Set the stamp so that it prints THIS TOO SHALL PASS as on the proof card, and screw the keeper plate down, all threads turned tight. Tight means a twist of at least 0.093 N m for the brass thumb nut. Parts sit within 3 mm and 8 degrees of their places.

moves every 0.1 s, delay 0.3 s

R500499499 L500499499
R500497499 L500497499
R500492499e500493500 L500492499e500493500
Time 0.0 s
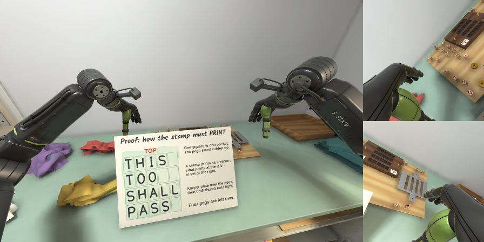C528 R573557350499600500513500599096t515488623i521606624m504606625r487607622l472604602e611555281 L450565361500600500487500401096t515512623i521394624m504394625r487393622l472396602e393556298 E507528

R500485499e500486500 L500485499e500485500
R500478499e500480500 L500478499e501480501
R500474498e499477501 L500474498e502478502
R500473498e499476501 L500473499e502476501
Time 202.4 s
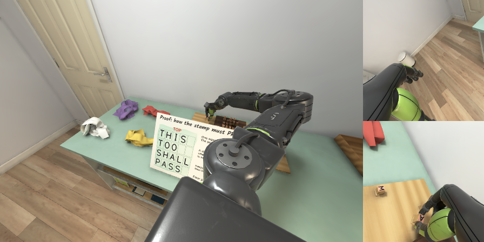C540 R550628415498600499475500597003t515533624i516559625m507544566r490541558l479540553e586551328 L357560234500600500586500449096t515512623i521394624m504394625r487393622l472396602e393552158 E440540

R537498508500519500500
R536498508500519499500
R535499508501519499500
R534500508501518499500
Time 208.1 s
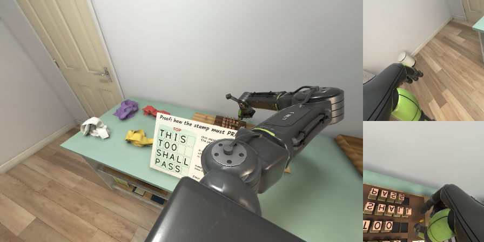C540 R597627405498600501573501568010t515529624i515565625m506543574r490540566l478539559e591545319 L357559235500600500586500449096t515512623i521394624m504394625r487393622l472396602e393552158 E440540

Rt499481503i499523500m499505514r500500503l500500502
Rt498461498i499546492m497530536r498510530l501499516
Rt499448488i502552485m496559538r494549549l497523542
Rt499456483i503538485m496580517r496584534l490564538
Rt500472484i506518491m499559498r497572510l487583506
Rt501487490i505509494m502530492r503544490l492559486
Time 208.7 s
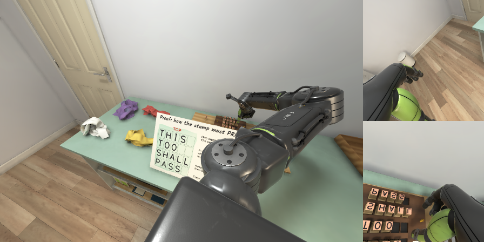C540 R597627405498600501573501568062t514502626i514599623m504558602r490543585l479538570e591545319 L357559234500600500586500449096t515512623i521394624m504394625r487393622l472396602e393552158 E440540

Rm502508496r503516492l500524484
Rt501499499i501501499m501500501r502506498l503506494
R503498495500502500500t501508508i500488510m500488510r500490509l505490509
R509498490500507500500t500513510i500488510r500489509
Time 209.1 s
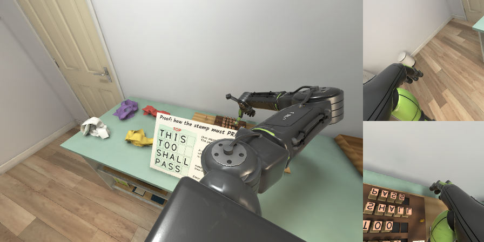C540 R597627405498600501573501568096t514464608i520628609m503629609r486625608l467620590e591545319 L357559234500600500586500449096t515512623i521394624m504394625r487393622l472396602e393552158 E440540

R515498485500511500500t500513508i500487509m500487509r500487509l502489509
R519498481500515500500t500509504i500492504m500492505r500494504
R522498477500517499500t500505502i500494503m500494503r500495503l500497502
R524499475500519499500t500503502i500496503m500495503r500496503
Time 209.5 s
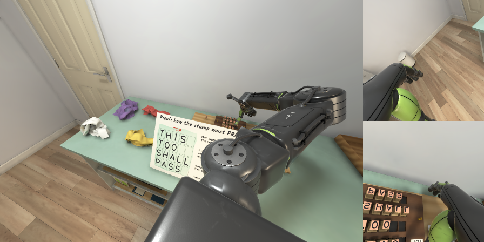C540 R599627403498600500576502565096t515471614i521620616m504621617r487620613l472614595e591544318 L357559234500600500586500449096t515512623i521394624m504394625r487393622l472396602e393552158 E440540

R526498475500520500500t500503502r500496502
R526498475500520500500t500502502i501500500m501500500
R526498474500520500500t500501500i500496502m500498501
R525498475500519500500t500502501i500499500m500499500
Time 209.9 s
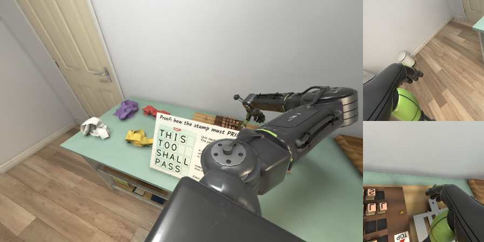C540 R608627394498600501590501543096t515480619i521612621m504612622r488613618l472608599e593543314 L357559234500600500586500449096t515512623i521394624m504394625r487393622l472396602e393552158 E440540

R525498475500519500500t500504501i500498501
R525499475499520500500t500508502i500497501m500499500
R525500474499520500500t500500501i500501500m500501500
R525500475500519499500
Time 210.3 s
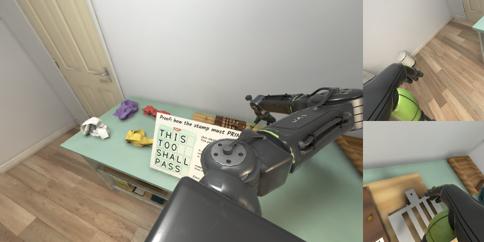C540 R620627383498600501599502514096t515483620i521609623m504609623r488610619l472608600e595542310 L357559235500600500586500449096t515512623i521394624m504394625r487393622l472396602e393552158 E440540

R524504476500518499500t500497499i500502499
R522510478500517500500t500499499
R516515483500513500500 L499500499
R509518490500508500500
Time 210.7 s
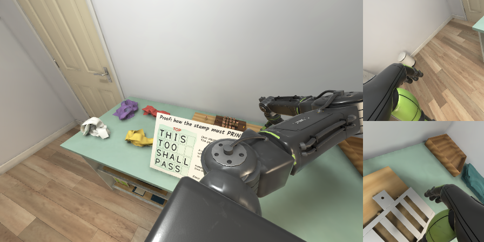C540 R632628371499600501598502481096t515484622i521609623m504610623r488610619l472608600e596544308 L357559235500600500586500449096t515512623i521394624m504394625r487393622l472396602e393552158 E440540

R504517495
R501514498
R499508499500500499500
hold
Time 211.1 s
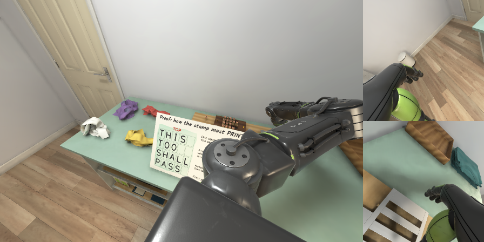C540 R638634365498600501594502465096t515484621i521609622m504610623r488610619l472608600e596548309 L357559235500600500586500449096t515512623i521394624m504394625r487393622l472396602e393552159 E440540

hold
hold
hold
hold
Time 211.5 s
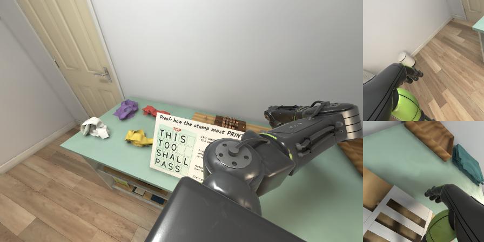C540 R639639364499600501593502464096t515484621i521609622m504610623r488610619l472608600e596551310 L357559235500600500586500449096t515512623i521394624m504394625r487393622l472396602e393552158 E440540

R499499500
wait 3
R500499499
R500501499
R500503500500501500500
R500504500
R500504499
R500504499501500501500
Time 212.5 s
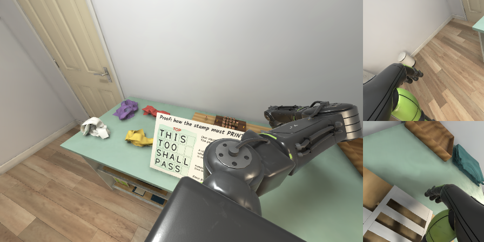C540 R639639364499600501593502464096t515484621i521609622m504610623r488610619l472608600e596551310 L357559235500600500586500449096t515512623i521394624m504394625r487393622l472396602e393552158 E440540

R499504500
R499504499
R499504499
R500504500
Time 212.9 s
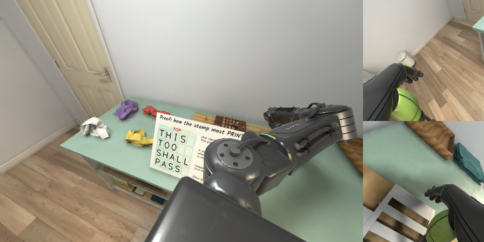C540 R639642364498600502593503463096t515484621i521609622m504610623r488610619l472608600e596553310 L357559235500600500586500449096t515512623i521394624m504394625r487393622l472396602e393552158 E440540

R499504500
R499504500
R500504499
R500502499
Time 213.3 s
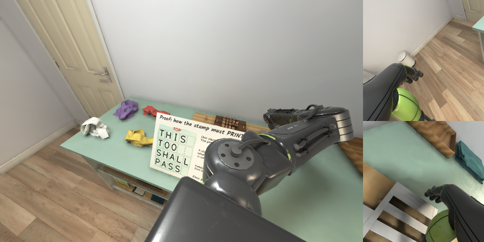C540 R639644365497600502593503463096t515484621i521609622m504610623r488610619l472608600e595555311 L357559235500600500586500449096t515512623i521394624m504394625r487393622l472396602e393552158 E440540

R499500499
hold
hold
Rt500501501i500498501m500498501r500499501l500498502
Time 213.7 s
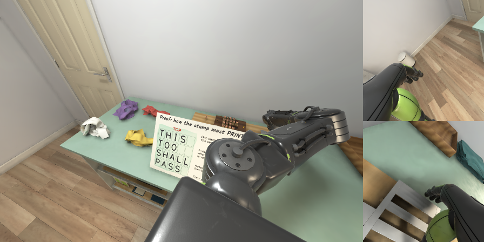C540 R639646365497600502593503463096t515484621i521609622m504610623r488610619l472608600e595556311 L357559235500600500586500449096t515512623i521394624m504394625r487393622l472396602e393552158 E440540

R498499500t500511503i500489503m500488502r500490502l500491506
Rt500512503i500489503r500489502
R498499500t500502501i500501500m500502500r500496501l500497502
Rt500506502i500501500m500505499
Rt500515503i500496501m500502499r500502500
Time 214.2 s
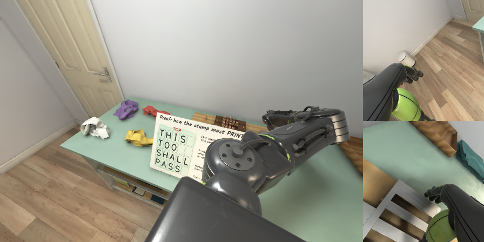C540 R639646365498600502593503463096t515488623i521603624m504603625r488604621l472603603e595556312 L357559235500600500586500449096t515512623i521394624m504394625r487393622l472396602e393552158 E440540

Rt500518503i500493502m500497500r500498501
Ri500493502r500496501
Rt500520504i499486505m500491502r500494502l500496502
R500497499
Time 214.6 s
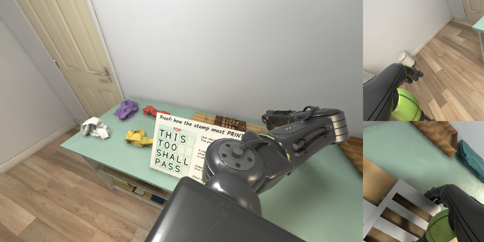C540 R639646365497600502593503463096t515491624i521605624m504606624r487605621l472602604e595556312 L357559235500600500586500449096t515512623i521394624m504394625r487393622l472396602e393552158 E440540

R499493499m500493501
R498489500m500495500r500497500
R499486500
R499487500
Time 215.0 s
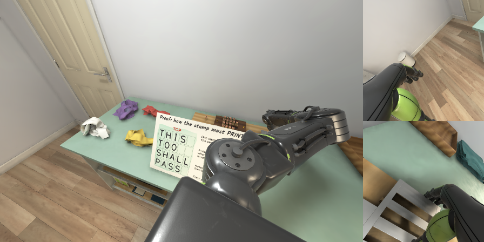C540 R639646365497600502593503463096t515490624i521604625m504603625r487603622l472598605e595556312 L357559235500600500586500449096t515512623i521394624m504394625r487393622l472396602e393552158 E440540

R498492500t501511501i500494501m500496501r500498500
Rt500506499m500497500
Rt500485497i501506498m500499500r500498500
Rt500486498m500499499
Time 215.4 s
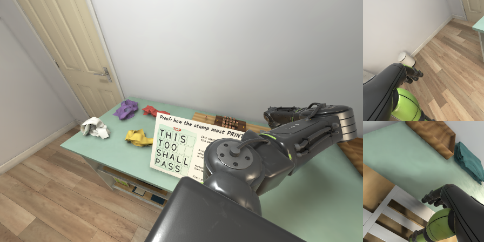C540 R638641365498600502593503463068t515511628i520591628m504598626r487600622l472598606e596552310 L357559235500600500586500449096t515512623i521394624m504394625r487393622l472396602e393552158 E440540

Rt500484498i501508498m500502500l500502499
Rt500490499i500505499m500505500r500503500
Rt500485495i500512496m500514498r500512498l501506496
R499499499t500488496l500506496
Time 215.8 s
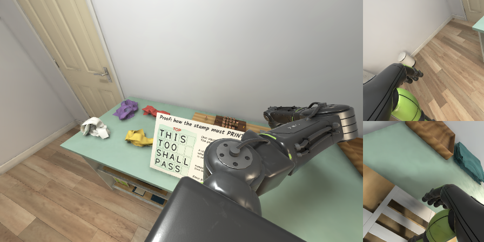C540 R638641365498600502593503463080t515501626i521596626m504596625r487599622l472598606e595552310 L357559235500600500586500449096t515512623i521394624m504394625r487393622l472396602e393552158 E440540

R498500500l500507496
R498500500500501500500
R498501500
R498502499
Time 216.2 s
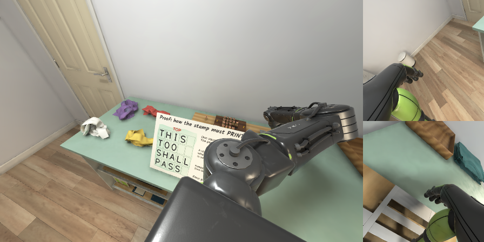C540 R638641365498600502593503463096t515485622i521608622m504609624r487609620l472604602e596552310 L357559235500600500586500449096t515512623i521394624m504394625r487393622l472396602e393552158 E440540

R498502499
R499503500
R499502500
hold
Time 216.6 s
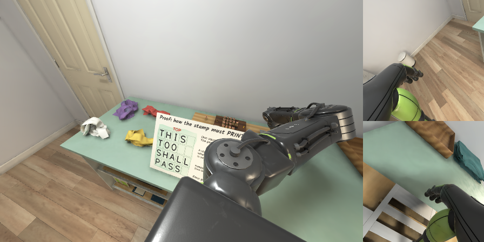C540 R638642365498600502593503462096t515484621i521609622m504610623r487610620l472608600e595553311 L357559235500600500586500449096t515512623i521394624m504394625r487393622l472396602e393552158 E440540

hold
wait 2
R500501499501500499500
R500504499
R500505499
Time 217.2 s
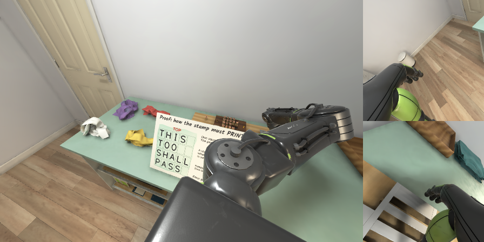C540 R637643365498600502593503462096t515484621i521609622m504610623r487610620l472608600e595554311 L357559235500600500586500449096t515512623i521394624m504394625r487393622l472396602e393552158 E440540

R499505500
R499504500
R499503500
hold
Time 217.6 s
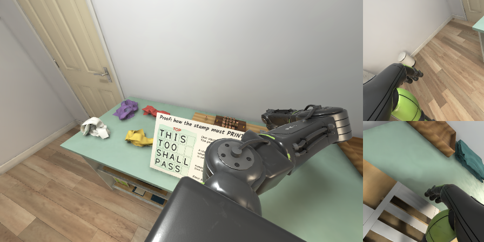C540 R638645365498600503593503462096t515484621i521609622m504610623r487610620l472608600e595555312 L357559235500600500586500449096t515512623i521394624m504394625r487393622l472396602e393552158 E440540

R498502500t500502500
hold
Rt500503501
Rt500505503i500496502m500495502r500493502l500494504
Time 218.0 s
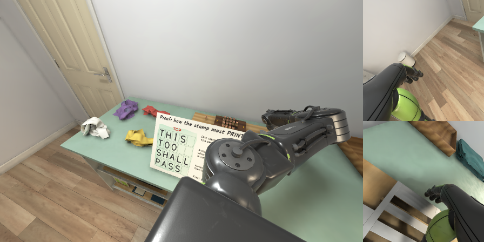C540 R638646365498600503592503462096t515483621i521609622m504610623r487610620l472608600e595556312 L357559235500600500586500449096t515512623i521394624m504394625r487393622l472396602e393552159 E440540

R498502500t500511504i500490503m500489502r500488502
R497502501t500513503i500490503m500489501r500489501
R496502501t500503501i500493501m500494500r500495500l500497502
Rt500507503i500496501m500500501r500499500l500494503
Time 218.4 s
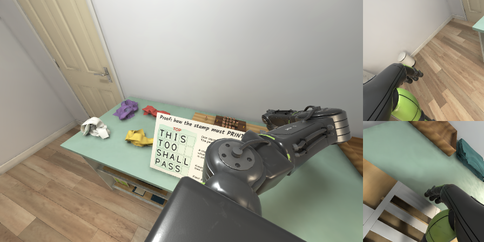C540 R638646365497600503592504462096t515484621i521607623m504607624r487607621l472604602e595556312 L357559235500600500586500449096t515512623i521394624m504394625r487393622l472396602e393552159 E440540

R497502501t500515505i500493502m500498501r500498501
Rt499523505i500490502m500496501r500497501
Rt500524505i500489502m500495500
R498503501499500498500
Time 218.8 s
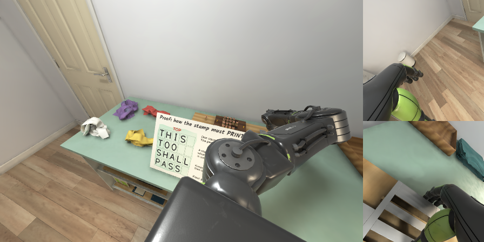C540 R637646366497600503592504462096t515486622i521600625m504601626r487600622l472596606e595556312 L357559235500600500586500449096t515512623i521394624m504394625r487393622l472396602e393552159 E440540

R498503500
hold
Ri499489502
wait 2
R499502500
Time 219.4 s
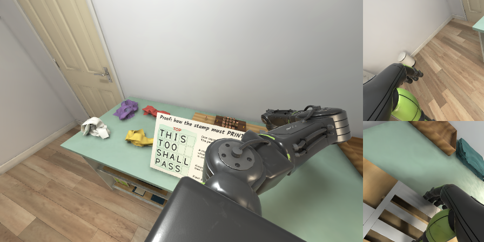C540 R637645366497600504592504462096t515488623i521600625m504600625r487600622l472595607e595556312 L357559235500600500586500449096t515512623i521394624m504394625r487393622l472396602e393552159 E440540

R499500500
R501500499
R503499498
R505499497
R506499497
R504499498
R502499498
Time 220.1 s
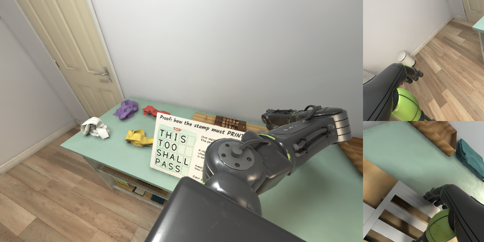C540 R638645365498600503592503462096t515488623i521600625m504600625r487600622l472595607e595555311 L357559235500600500586500449096t515512623i521394624m504394625r487393622l472396602e393552158 E440540

hold
hold
hold
Rt500511503i500494501m500498500r500498500
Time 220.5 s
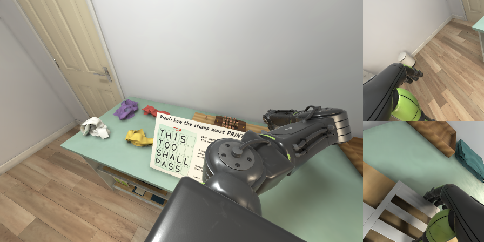C540 R639645365498600503592503462096t515488623i521600625m504600625r487600622l472595607e595556311 L357559235500600500586500449096t515512623i521394624m504394625r487393622l472396602e393552158 E440540

Rt499500500i500499500m500499500r500500501l500501500
Rt500498499i500502500m500502500r500502500l500502499
Rt500497498m500505500r500504500l500504498
Rt500494497i500509497m500509498r500509498l500509495
Rt500495497 L499500499
Rt500501500i500506498l500507496
hold
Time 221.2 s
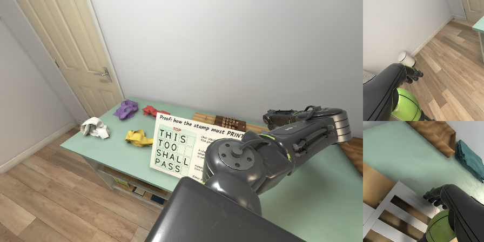C540 R640645364499600503592502462096t515485622i521602625m504602625r487602622l472597606e595556311 L357559235500600500586500449096t515512623i521394624m504394625r487393622l472396602e393552158 E440540

Rt501503502
Rt500501501i500499500l500501499
R499499500
R499500500
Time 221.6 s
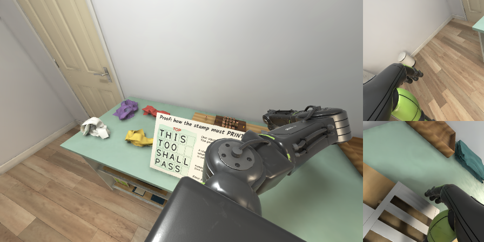C540 R640645364499600503592502462096t515484621i521610622m504609623r487609620l472606601e595556311 L357559235500600500586500449096t515512623i521394624m504394625r487393622l472396602e393552158 E440540

R499500499
R499501499
hold
hold
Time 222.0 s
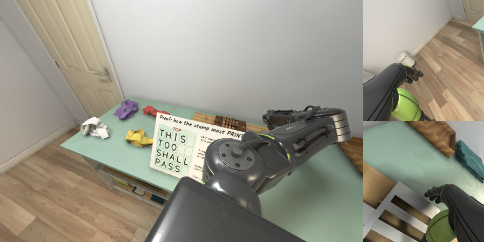C540 R639646365499600503592502462096t515484621i521609623m504610623r487609620l472607600e595556311 L357559235500600500586500449096t515512623i521394624m504394625r487393622l472396602e393552158 E440540

hold
Rt500512503i500490503m500489502r501488501l500491506
Ri500489503
Rt500499500m500490501r500493501
Rt499500500m500499500l501496502
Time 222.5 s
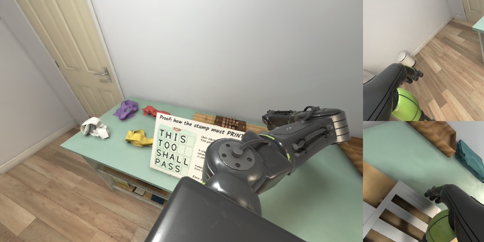C540 R639646364499600503592502462096t515484621i521609622m504610623r487609620l472607600e595556311 L357559235500600500586500449096t515512623i521394624m504394625r487393622l472396602e393552158 E440540

Rt500510502i500494501m501499500r500498501l500498501
Rt500521504i500492502r500497501
Rt500521504m500496501r500498500
Rt500520504i500486501m500489500l500498501
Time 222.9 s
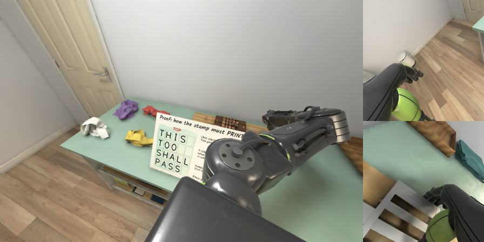C540 R639646364499600503592502462096t515485622i521600625m504600625r487600621l472597606e595556311 L357559235500600500586500449096t515512623i521394624m504394625r487393622l472396602e393552158 E440540

Rt500523505i500484501l500495502
Rt500524505r500496501
Rt500523505i500488501m500493500
Rt500524505
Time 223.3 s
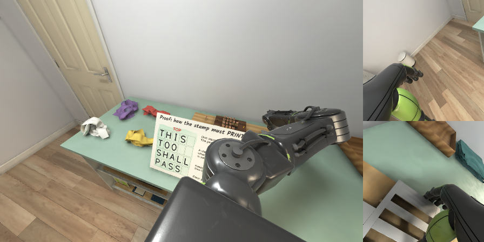C540 R639646364499600503592502462096t515487623i521599625m504600625r487601621l472595607e595556311 L357559235500600500586500449096t515512623i521394624m504394625r487393622l472396602e393552159 E440540

Rt500525505r500498500
R499500500i500487502
hold
R499498500r500497501
R499496500
R499495500
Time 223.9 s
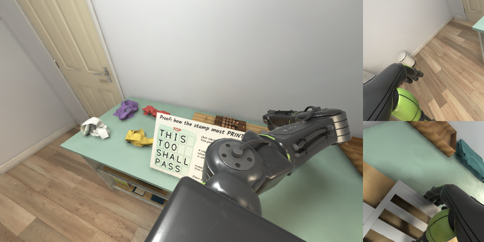C540 R640646365498600503592503462096t515487623i521599624m504599625r487600621l472591609e595556311 L357559235500600500586500449096t515512623i521394624m504394625r487393622l472396602e393552159 E440540

R499495500
hold
hold
hold
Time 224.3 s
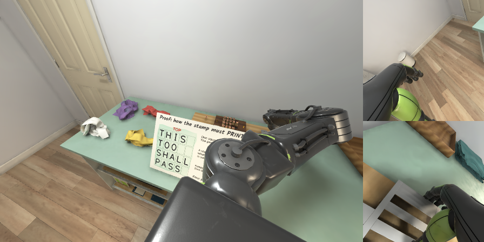C540 R639645365498600503592503462096t515488623i521599624m504599625r487600622l472591609e595555311 L357559235500600500586500449096t515512623i521394624m504394625r487393622l472396602e393552158 E440540

Ri499485501m500492500r500499500
Rt500518503i499489501m500495500r500501500l500502499
R499504500499500499500t500503500i500502499m500506499r500508498l500509496
R499505500t501489495i500516495m500514497r500515495l500518490
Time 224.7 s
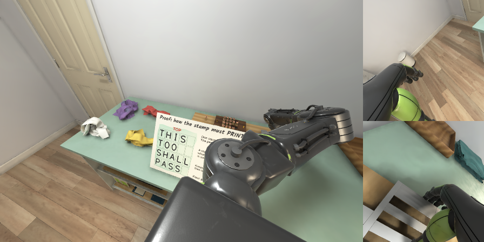C540 R640643365498600503592503462089t515492624i521596625m504597625r487598622l472591609e596555311 L357559235500600500586500449096t515512623i521394624m504394625r487393622l472396602e393552159 E440540

R500505500t501484493i500520494m500514497r500514495l501515492
Rt501482492m500514496r500510496
R500502500t501488493l500506496
R500501499t501493495
